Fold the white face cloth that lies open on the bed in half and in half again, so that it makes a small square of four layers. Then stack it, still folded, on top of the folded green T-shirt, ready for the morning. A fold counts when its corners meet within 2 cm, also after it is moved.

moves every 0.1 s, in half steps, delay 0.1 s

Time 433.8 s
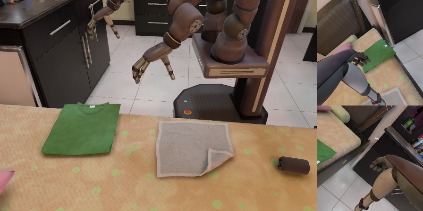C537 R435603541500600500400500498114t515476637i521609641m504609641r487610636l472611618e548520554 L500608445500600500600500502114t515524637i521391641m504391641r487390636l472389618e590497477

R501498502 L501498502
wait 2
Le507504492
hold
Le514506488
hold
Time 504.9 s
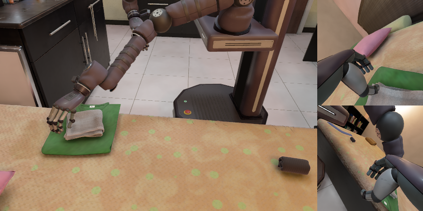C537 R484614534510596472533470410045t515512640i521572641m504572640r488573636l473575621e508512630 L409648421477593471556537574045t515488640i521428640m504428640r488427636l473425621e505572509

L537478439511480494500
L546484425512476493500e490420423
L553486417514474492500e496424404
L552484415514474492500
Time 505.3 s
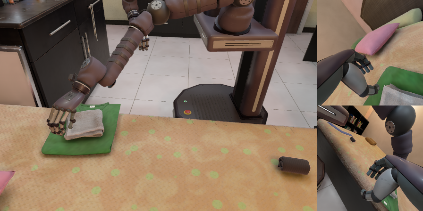C537 R484614534510596472533470410045t515512640i521572641m504572640r488573636l473575621e508512630 L414644412483595473549532581045t515488640i521428640m504428640r488427636l473425621e503562503

L547484420514476492500
L542484427512478493500
L535486442509484495500
L525490462507488496500
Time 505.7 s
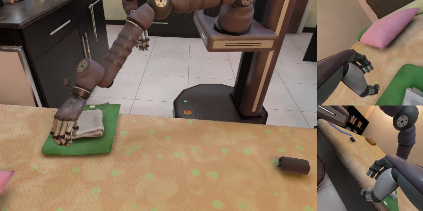C537 R484614534510596472533470410045t515512640i521572641m504572640r488573636l473575621e508512630 L422642398490597479538523590045t515488640i521428640m504428640r488427636l473425621e504552486

L515494481
L508496493
hold
hold
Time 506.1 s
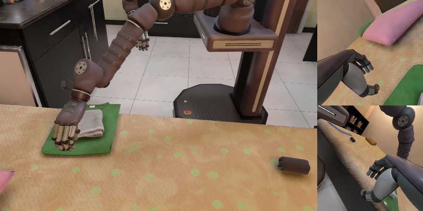C537 R484614534510596472533470410045t515512640i521572641m504572640r488573636l473575621e508513630 L426641393493598482534520592045t515488640i521428640m504428640r488427636l473425621e506551479

hold
hold
hold
hold
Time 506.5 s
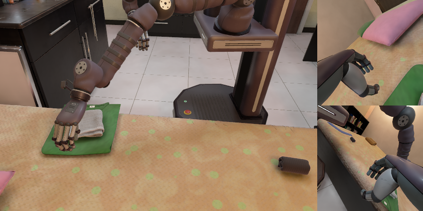C537 R484614534510596472533470410045t515512640i521572641m504572640r488573636l473575621e508513630 L426641393493598482534520592045t515488640i521428640m504428640r488427636l473425621e506551480

L502496504
hold
hold
hold
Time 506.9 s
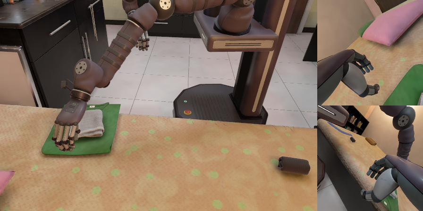C537 R484614534510596472533470410045t515512640i521572641m504572640r488573636l473575621e508513630 L426641393493598482534520592045t515488640i521428640m504428640r488427636l473425621e506551480

hold
L500498504498504501500
L495500507496510502500
L490504515496518505500
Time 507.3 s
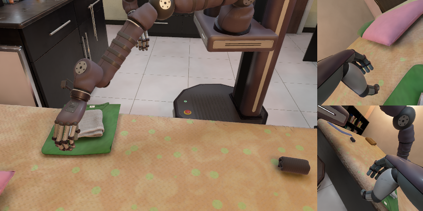C537 R484614534510596472533470410045t515512640i521572641m504572640r488573636l473575621e508512630 L425641393493598481534520592045t515488640i521428640m504428640r488427636l473425621e506551480

L484506520494526506500
L480508527492534507500
L479506528490540507500
L475506529491542509500
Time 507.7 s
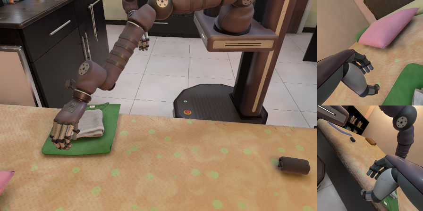C537 R484614534510596472533470410045t515512640i521572641m504572640r488573636l473575621e508512630 L423642396488597479546524586045t515488640i521428640m504428640r488427636l473425621e504553486

L471504530490544510500
L469504531490544510500
L472506531490544510500
L475508529490544510500
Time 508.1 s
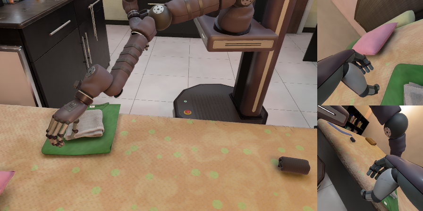C537 R484614534510596472533470410045t515512640i521572641m504572640r488573636l473575621e508512630 L418644401478595478564531570045t515488640i521428640m504428640r488427636l473425621e505568496

L479510525491542509500
L482510521491540509500e520542478
L487512518493534508500e512524473
L485518519495524507500e510512476
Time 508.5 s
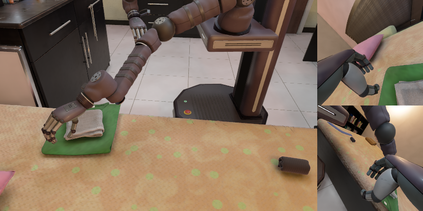C537 R484614534510596472533470410045t515512640i521572641m504572640r488573636l473575621e508513630 L413645405468593480578537551045t515488640i521428640m504428640r488427636l473425621e509579495

L484528520e508508477
L485536522e508508477
L489540517e510512476
L493534517e511514483
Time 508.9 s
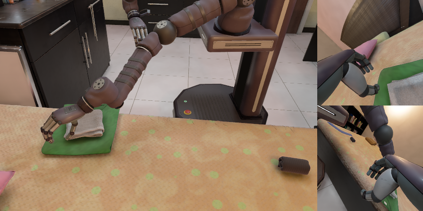C537 R484614534510596472533470410045t515512640i521572641m504572640r488573636l473575621e508513630 L410650409463591482581541541045t515488640i521428640m504428640r488427636l473425621e510580491

L495524516
L496510518
L495502521
L494498522e493492513
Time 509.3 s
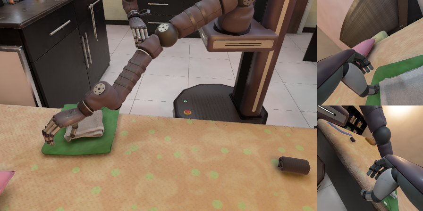C537 R484614534510596472533470410045t515512640i521572641m504572640r488573636l473575621e508512630 L408655411463591482581541541045t515488640i521428640m504428640r488427636l473425621e512582490

L495498523e492490514
L495496521
L495496521
L498496513
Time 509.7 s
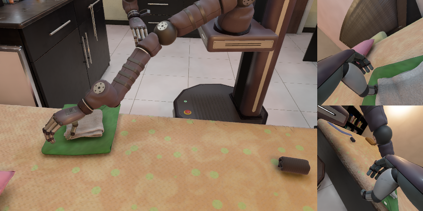C537 R484614534510596472533470410045t515512640i521572641m504572640r488573636l473575621e508513630 L407655415463591482581541542045t515488640i521428640m504428640r488427636l473425621e510581493

hold
hold
hold
L502494492
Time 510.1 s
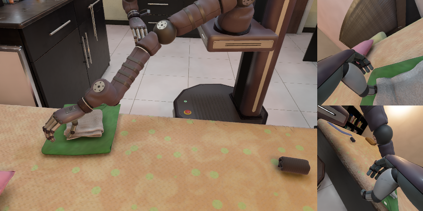C537 R484614534510596472533470410045t515512640i521572641m504572640r488573636l473575621e508513630 L407655416463591482581541542045t515488640i521428640m504428640r488427636l473425621e510581494

L504490482
L506480469
L508470464
L514452458
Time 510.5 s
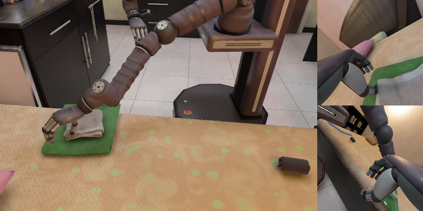C537 R484614534510596472533470410045t515512640i521572641m504572640r488573636l473575621e508513630 L407654414464591482581541541045t515488640i521428640m504428640r488427636l473425621e510580492

L519440455
L525440459502492499500
L528454464504482495500
L529470473506470494500
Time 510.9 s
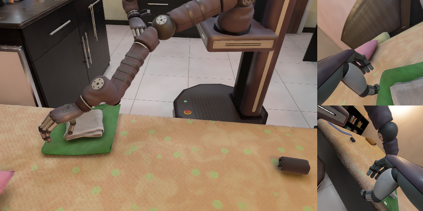C537 R484614534510596472533470410045t515512640i521572641m504572640r488573636l473575621e508513630 L409646406464591481581541542045t515488640i521428640m504428640r488427636l473425621e508573490

L526480477507462492500
L525486479509458491500
L526490481510456490500
L530492479510456490500
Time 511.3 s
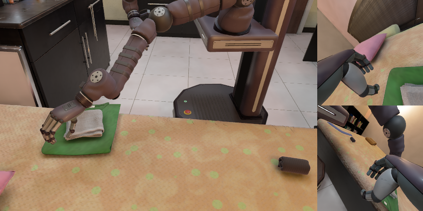C537 R484614534510596472533470410045t515512640i521572641m504572640r488573636l473575621e508513630 L414642402471593479572536559045t515488640i521428640m504428640r488427636l473425621e505566492

L530492479509456491500
L530492479509456491500
L531492478509456491500
L530490479509458491500e505474463
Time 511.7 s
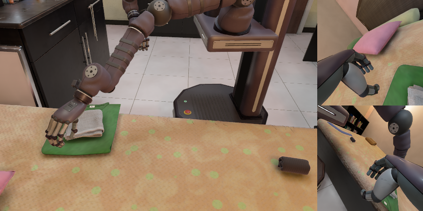C537 R484614534510596472533470410045t515512640i521572641m504572640r488573636l473575621e508513630 L420642398482596479556528578045t515488640i521428640m504428640r488427636l473425621e504559491

L530492479510462493500
L524492485506470494500
L515492490504480495500
L509494495503488496500
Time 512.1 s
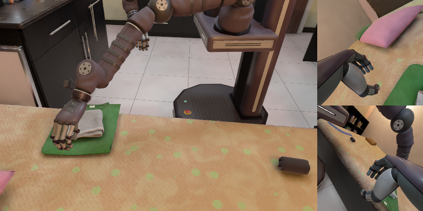C537 R484614534510596472533470410045t515512640i521572641m504572640r488573636l473575621e508513630 L425641394491598481538521590045t515488640i521428640m504428640r488427636l473425621e505556485

hold
hold
hold
hold
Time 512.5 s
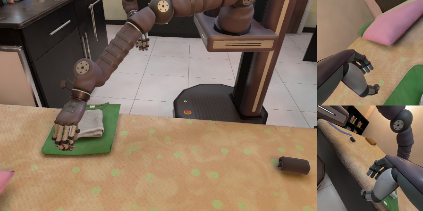C537 R484614534510596472533470410045t515512640i521572641m504572640r488573636l473575621e508513630 L426641393493598482533520592045t515488640i521428640m504428640r488427636l473425621e505556483

L501498506500506500500t500495500i500505500m500505500r500505500l500505500
L498500513500512500500
L494502522502522499500t500495500i500505500m500505500r500505500l500505500
L488504532503530496500t500499500i500501500m501500500r500503500l500503500
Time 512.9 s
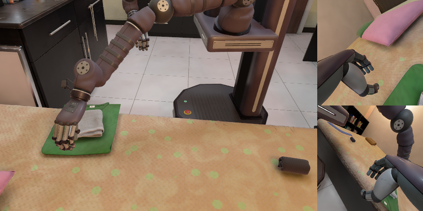C537 R484614534510596472533470410045t515512640i521572641m504572640r488573636l473575621e508513630 L425641394493598482536519591038t515485640i521432640m504432640r488431636l473429621e505555484

L485506540504540495500t500494499i500503499m500501499
L482508546504544495500t500499500i500501500m500501500
L482508546504548495500t500494499i500503499m500503499
L483510548506548494500t500499500i500500501m500500501
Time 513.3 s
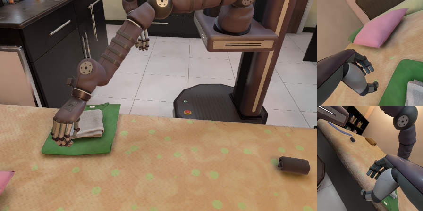C537 R484614534510596472533470410045t515512640i521572641m504572640r488573636l473575621e508513630 L423642400492599485554517582031t515480639i521435640m504433640r488434636l473431621e504551485

L482508546506548494500t500501500m500500501
L483510548506548494500m500500501
L481508549507548496500
L482508546507546496500
